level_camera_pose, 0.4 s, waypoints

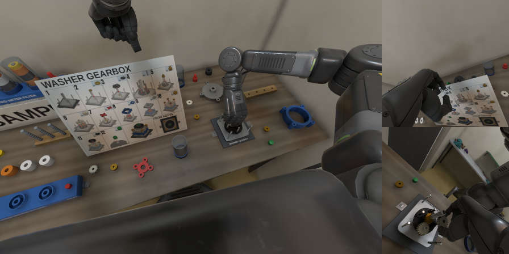R 161 476 300, -8 100 -3, 33 0 -94, 13, tips 15 26 125, 15 65 126, 7 44 67, -9 41 60, -21 41 54. L -150 224 363, 1 100 0, 60 0 -80, 6, tips 17 -32 106, 18 -62 108, 6 -44 75, -10 -40 66, -22 -39 59. Base. Head -12 59. Camera 567, 0 87 49, 100 0 0
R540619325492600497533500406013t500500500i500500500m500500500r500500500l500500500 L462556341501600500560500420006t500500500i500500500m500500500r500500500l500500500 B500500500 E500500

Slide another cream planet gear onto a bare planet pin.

R540621325491600497533500406000t500507498i501492498 Ll501500500
